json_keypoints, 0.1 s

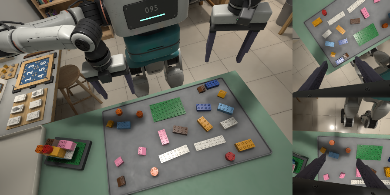R 361 -201 997, -1 0 -100, 8 100 0, 98. L 385 182 1068, 0 0 -100, -38 -93 0, 88. Base. Camera 718 -96 1470, -54 -1 -84, 21 97 -15
{"right": {"points": [361.5, -201.2, 1116.7, 355.8, -259.7, 996.5, 365.6, -141.9, 996.9]}, "left": {"points": [384.9, 182.2, 1188.2, 364.9, 132.1, 1068.2, 405.8, 232.1, 1068.3]}, "base": [0.0, 0.0, 0.000]}

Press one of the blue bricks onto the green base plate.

{"right": {"points": [380.3, -230.0, 1068.7, 373.0, -279.6, 948.8, 387.4, -181.0, 948.6]}, "left": {"points": [365.6, 197.0, 1130.2, 344.5, 170.5, 1010.2, 387.5, 223.2, 1010.3]}, "base": [-0.1, 0.0, 0.000]}
